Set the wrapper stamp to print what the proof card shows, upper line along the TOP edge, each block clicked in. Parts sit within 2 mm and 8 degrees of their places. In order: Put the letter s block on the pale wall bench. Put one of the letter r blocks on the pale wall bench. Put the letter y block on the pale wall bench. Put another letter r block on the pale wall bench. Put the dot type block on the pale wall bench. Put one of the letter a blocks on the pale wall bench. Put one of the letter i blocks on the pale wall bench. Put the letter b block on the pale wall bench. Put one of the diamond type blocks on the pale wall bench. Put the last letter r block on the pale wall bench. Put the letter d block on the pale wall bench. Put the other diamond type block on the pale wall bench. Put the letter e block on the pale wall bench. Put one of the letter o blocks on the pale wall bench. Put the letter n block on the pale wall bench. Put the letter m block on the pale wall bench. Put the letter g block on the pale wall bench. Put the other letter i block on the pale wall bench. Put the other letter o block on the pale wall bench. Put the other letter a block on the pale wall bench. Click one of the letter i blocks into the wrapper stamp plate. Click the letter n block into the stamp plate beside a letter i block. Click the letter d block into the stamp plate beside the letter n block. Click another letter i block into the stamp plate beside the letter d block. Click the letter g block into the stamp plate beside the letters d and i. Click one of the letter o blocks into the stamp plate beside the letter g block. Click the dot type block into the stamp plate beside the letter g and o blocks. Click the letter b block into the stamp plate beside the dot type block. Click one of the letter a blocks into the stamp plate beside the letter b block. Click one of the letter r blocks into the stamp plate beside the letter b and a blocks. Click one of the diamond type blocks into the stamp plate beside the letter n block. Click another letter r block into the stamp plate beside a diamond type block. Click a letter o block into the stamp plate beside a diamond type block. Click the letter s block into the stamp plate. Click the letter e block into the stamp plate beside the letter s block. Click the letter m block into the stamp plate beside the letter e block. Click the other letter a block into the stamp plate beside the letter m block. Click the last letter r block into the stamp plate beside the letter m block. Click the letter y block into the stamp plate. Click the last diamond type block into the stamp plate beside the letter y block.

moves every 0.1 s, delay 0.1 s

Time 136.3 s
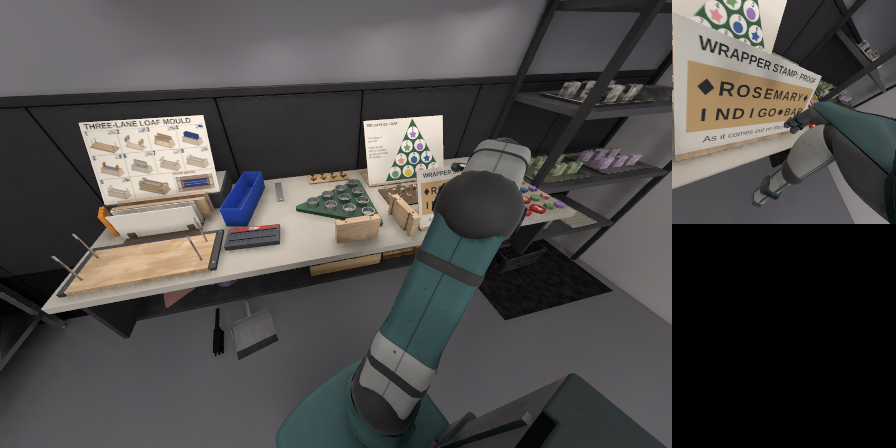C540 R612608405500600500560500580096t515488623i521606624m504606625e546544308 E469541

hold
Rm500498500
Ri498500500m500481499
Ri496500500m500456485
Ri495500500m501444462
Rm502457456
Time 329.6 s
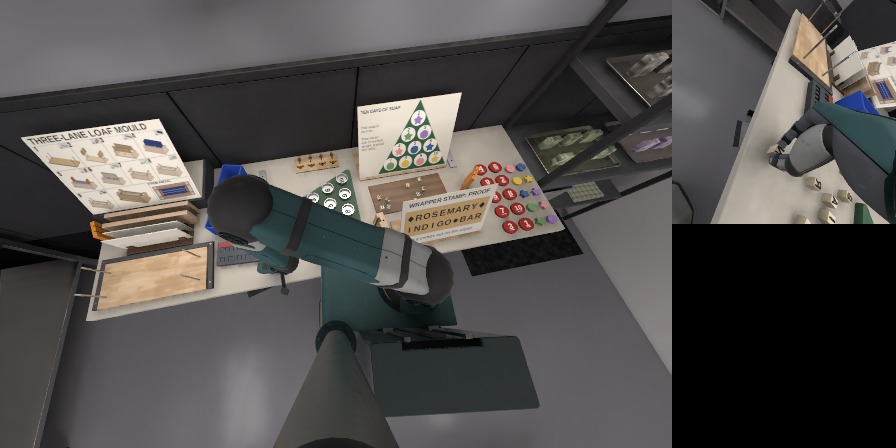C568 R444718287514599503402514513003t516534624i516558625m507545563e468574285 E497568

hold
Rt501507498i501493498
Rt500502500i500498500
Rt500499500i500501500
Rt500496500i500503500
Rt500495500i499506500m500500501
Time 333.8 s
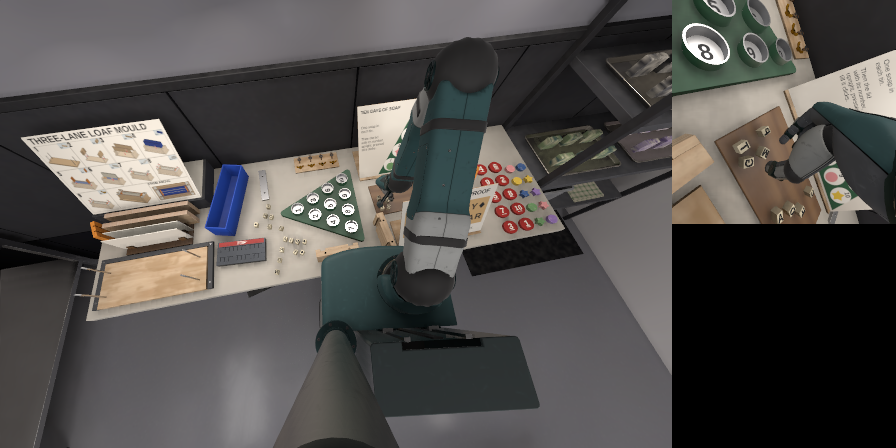C568 R555706366539592493456525586020t515522624i515571626m506543574e550561337 E497568

R505509502
R502507501
R501504500
hold
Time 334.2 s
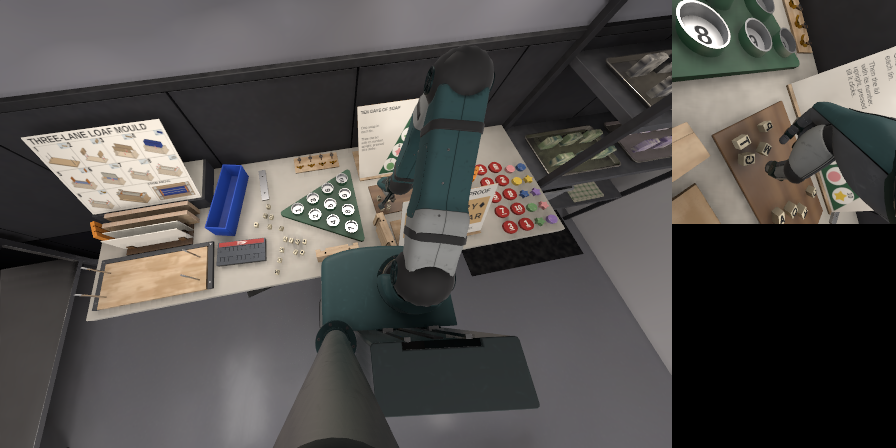C568 R556709366540592494456525586020t515522624i515571626m506543574e551564339 E497568

hold
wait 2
R500507500i500498499
R500513500t500504500i501494499m500500499
R500514500t500503500i500497500m500501500
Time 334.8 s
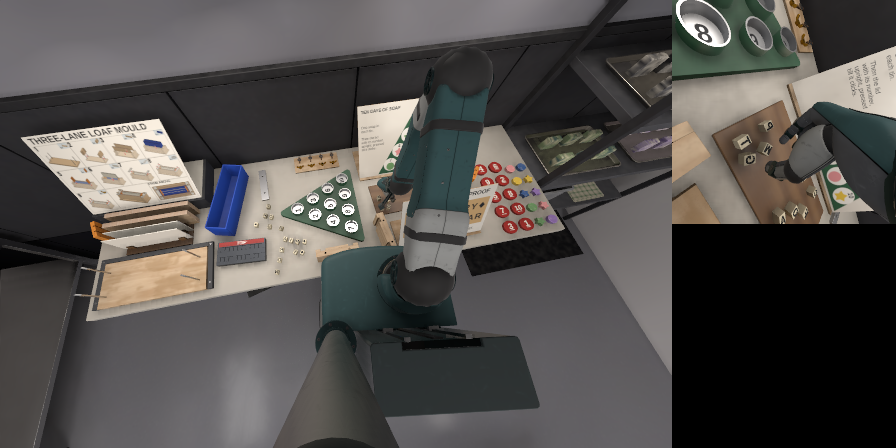C568 R556711366540592494456525586019t515522624i515570625m506543574e551567341 E497568

R500511500i500498500
R500509500t499499500i499501500m500500501
R500507500t500503499i500497499m500500499
Rt500499500i500501500m500500501
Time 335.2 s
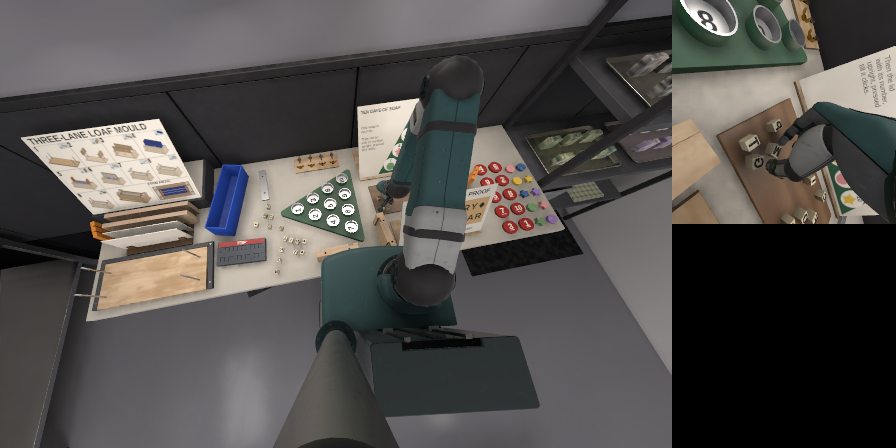C568 R557716366540592494456525586016t515525624i515568625m506544574e551571343 E497568

Rt500503500i500497500m500500499
Rt500506499i500494499m500500497
Rt501509498i501491498
Rt500498501i500503501m500500501
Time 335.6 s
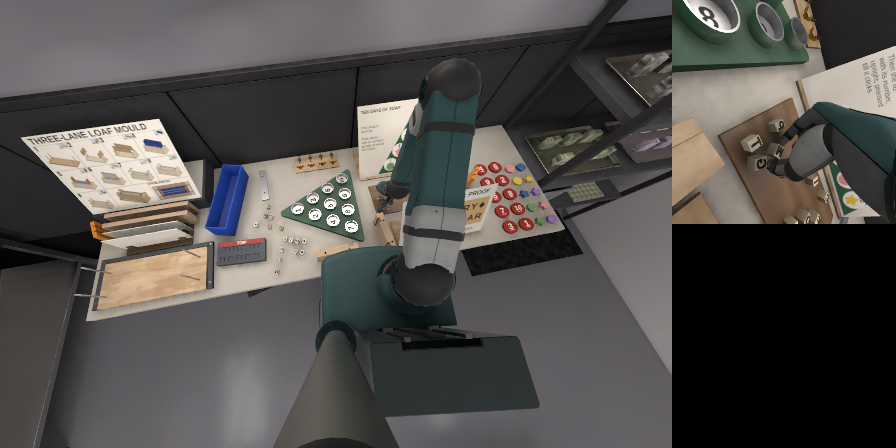C568 R556716366540592494456525586008t516530623i516563624m506544571e551571343 E497568

hold
Rt499494501i499507501
Rt500497500i500502500
Rt500506500i500494500m500500501
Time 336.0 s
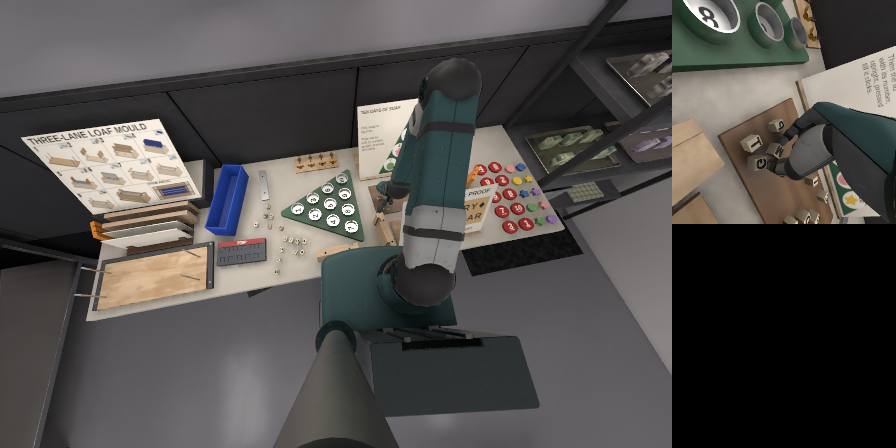C568 R556716366540592494456525586015t515526624i515569626m506543574e551571343 E497568

Rt500506500i500495500
Ri500494500
Rt500505500i500494500
Ri500494500
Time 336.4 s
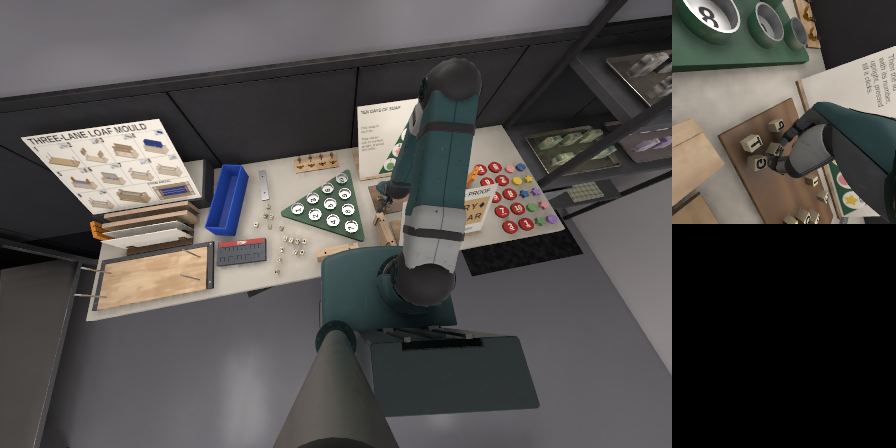C568 R556716366540592494456525586008t515530624i515564626m506543574e551571343 E497568

Rt500502499i500497499
Rt500506498i501494498m500500498
Rt501510496i502490496m500500497
R500499500t501511497
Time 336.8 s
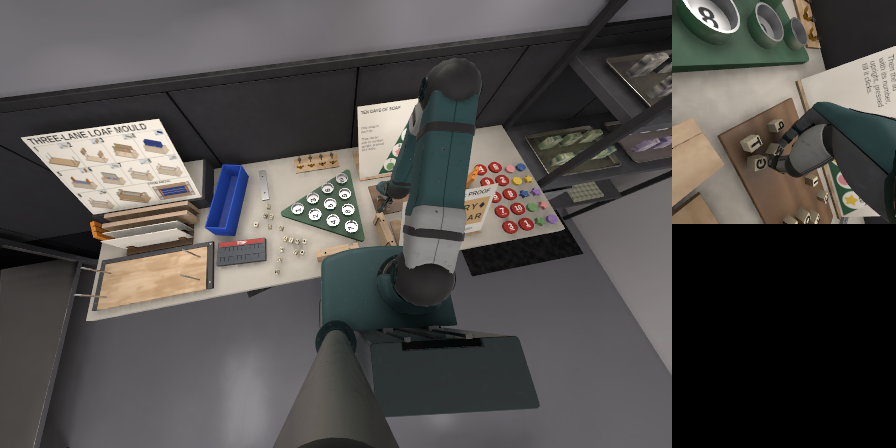C568 R556716366540592494456525586006t515531624i515562626m506544574e551571343 E497568

R500489500t501511497i502489496m500500497
R498479499m500500497
R490472495499496499500i501489497m500500497
R481470492498490498500m500500497
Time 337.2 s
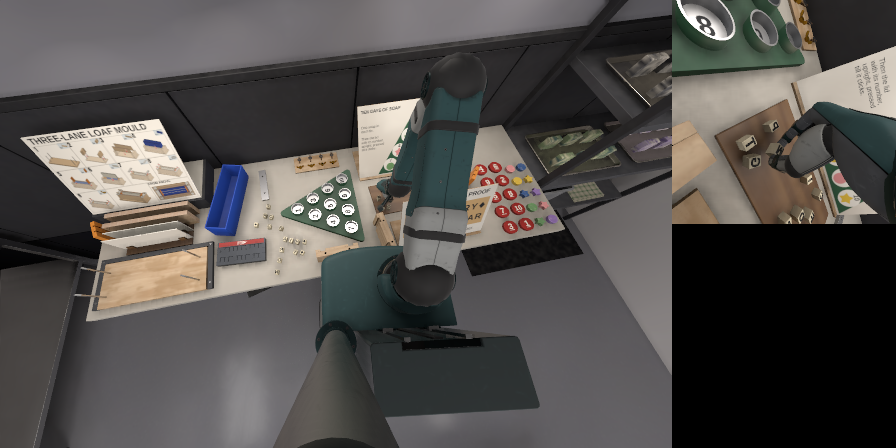C568 R554708365540592495454525585005t515532624i516561625m506544569e549564338 E497568

R469477488498483496500
R460486484497478495500m500500497
R456493482497476495500
R454497482497474495500m500500497
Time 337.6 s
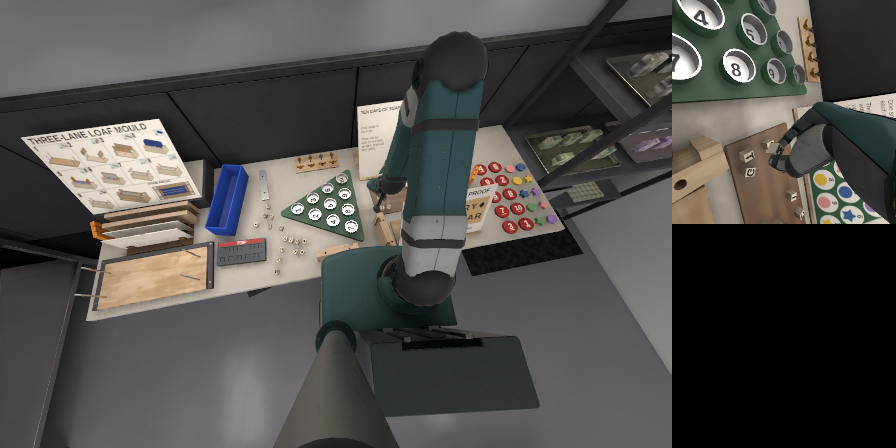C568 R540700359546588505432532566005t515532624i515561626m507544566e538556333 E497568

R454499481498474495500
R454499481498474495500m500501497
R454500481498474495500
R455501481499474495500
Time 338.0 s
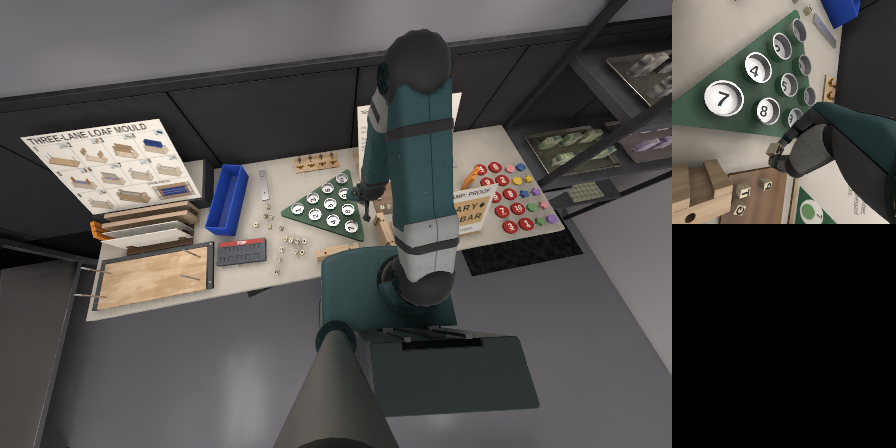C568 R523700353548585519416539539005t515533624i515561626m507544564e523554328 E497568

R455501481499473495500
R455501480499473495500
R454502480499474496500
R454502480500474496500
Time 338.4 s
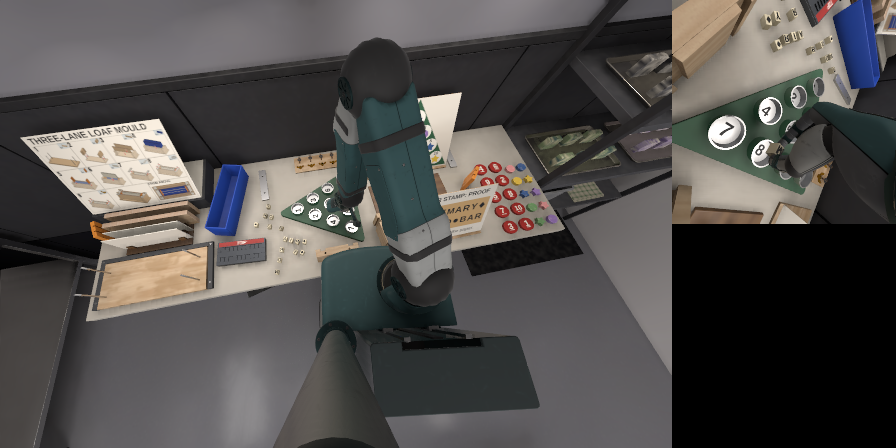C568 R505700345544582537411546503005t515533624i515561626m507545563e509555322 E497568

R454502480500473495500
R455502479500473495500
R454502479500474495500
R453502479500474496500
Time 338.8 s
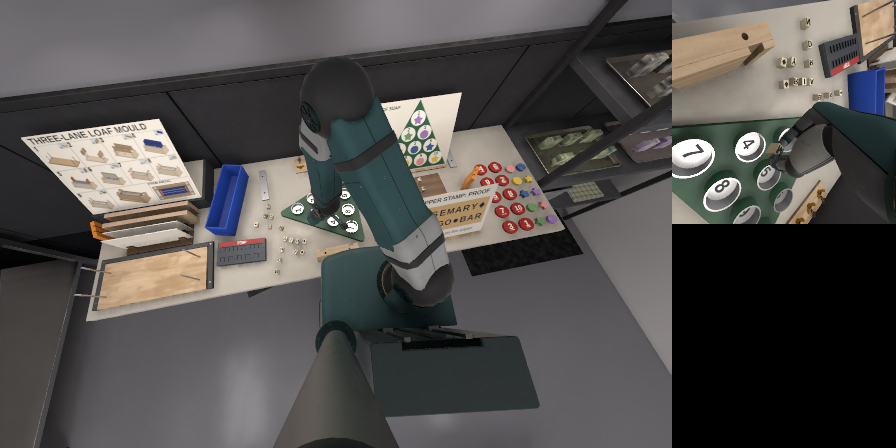C568 R483701337529579554423553465005t515533624i515561626m507545563e497555313 E497568

R452502478501474496500
R451502478501474496500
R450504478501474495500
R451506477501475495500
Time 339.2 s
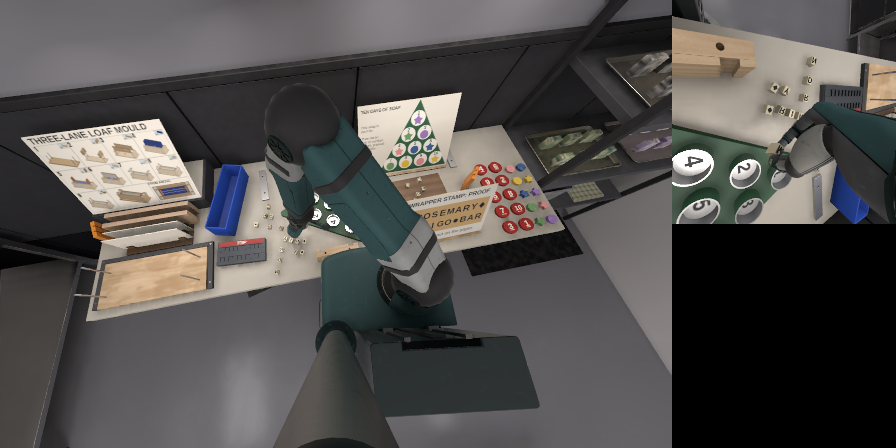C568 R465701330514576563443558442005t515533624i515561626m507545563e487558303 E497568

R454508479501477496500
R459511481501480497500
R467516485501485498500
R477521489501489499500
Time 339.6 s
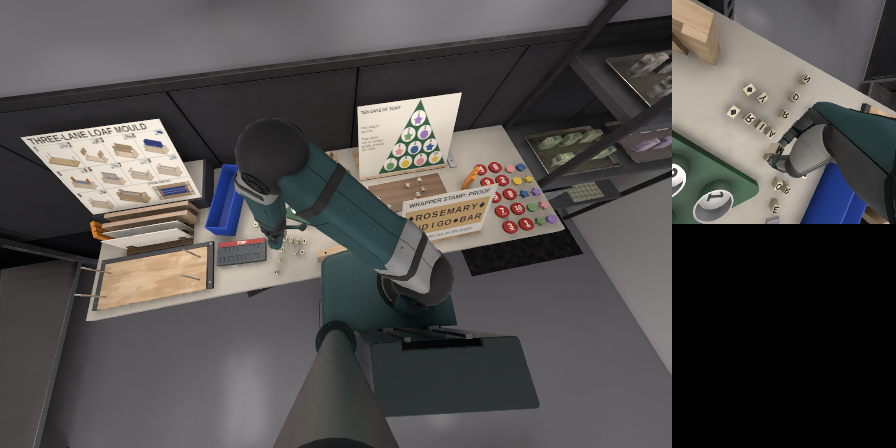C568 R444707321496575566470562428005t515533624i515561626m507545563e477565297 E497568

R488521494
R496519497500498500500
R499515498
R500512499
